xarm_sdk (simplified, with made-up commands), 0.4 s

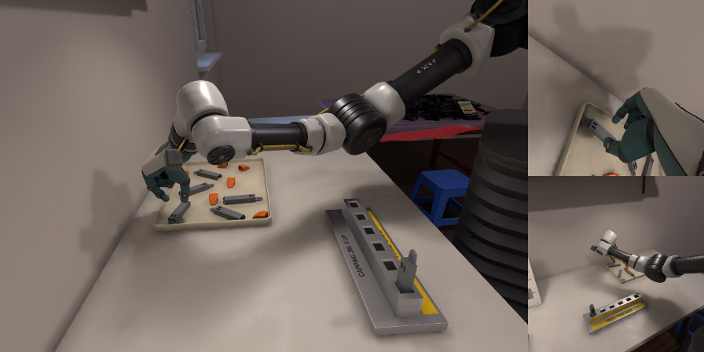R 509 -649 54, -24 -10 -96, 43 -90 -1, 14, tips 15 27 124, 16 67 125, 6 43 74, -10 40 66, -21 39 60. Base. Camera 839 -165 366, -72 -54 -44, -59 81 -4
arm.set_servo_cartesian([508.9, -649.4, 54.4, -179.3, 15.4, 25.5])
arm.set_gripper_position(120)
arm.move_thumb(14.8, 26.5, 124.2)
arm.move_index(15.6, 66.8, 124.8)
arm.move_middle(6.1, 43.4, 74.1)
arm.move_ring(-9.7, 40.4, 65.8)
arm.move_little(-21.4, 39.0, 59.7)
base.move(0.0, 0.0, 0.0)

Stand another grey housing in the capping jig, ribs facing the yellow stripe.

arm.set_servo_cartesian([506.1, -651.3, 53.1, -179.7, 16.2, 25.0])
arm.set_gripper_position(121)
arm.move_thumb(15.0, 27.1, 124.1)
arm.move_index(15.4, 66.4, 125.3)
arm.move_middle(6.3, 43.3, 73.5)
arm.move_ring(-9.7, 40.5, 64.9)
arm.move_little(-20.9, 39.1, 59.1)
